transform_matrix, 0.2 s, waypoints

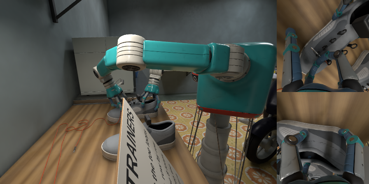R 370 172 53, 9 39 -92, -99 17 -3, 92, tips 0 -57 123, 59 0 124, 0 48 123, -54 0 123. L 486 259 71, -34 -21 -92, -72 -57 40, 0, tips 0 2 112, 86 0 117, 0 -5 112, -86 0 117. Base. Camera 100 817 364, 43 -85 -30, -89 -45 -3
right matrix: -0.140 -0.986 0.093 0.370 -0.907 0.166 0.388 0.172 -0.398 -0.030 -0.917 0.053; gripper: 0.092; thumb: 0.000 -0.057 0.123; index: 0.059 0.000 0.124; middle: 0.000 0.048 0.123; ring: -0.054 0.000 0.123
left matrix: 0.605 -0.720 -0.341 0.486 -0.795 -0.567 -0.214 0.259 -0.040 0.401 -0.915 0.071; gripper: 0.000; thumb: 0.000 0.002 0.112; index: 0.086 0.000 0.117; middle: 0.000 -0.005 0.112; ring: -0.086 0.000 0.117
base: 0.000 0.000 0.000

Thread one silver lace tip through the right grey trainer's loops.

right matrix: -0.139 -0.987 0.084 0.370 -0.905 0.161 0.393 0.172 -0.401 -0.021 -0.916 0.053; gripper: 0.077; thumb: 0.000 -0.020 0.117; index: 0.012 -0.007 0.115; middle: 0.000 0.006 0.110; ring: -0.005 -0.007 0.110
left matrix: 0.605 -0.720 -0.341 0.489 -0.796 -0.567 -0.214 0.254 -0.040 0.401 -0.915 0.071; thumb: 0.000 -0.017 0.092; index: 0.085 0.000 0.117; middle: 0.000 0.021 0.082; ring: -0.084 0.000 0.119
